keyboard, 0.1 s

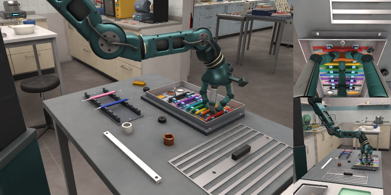R 217 372 721, 0 100 0, -99 0 -12, 19, tips 0 -18 152, 16 9 151, -15 9 151. Base. Camera 402, -1 42 91, 100 2 0

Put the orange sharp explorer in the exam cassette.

> r1 z9 index 1 0 1
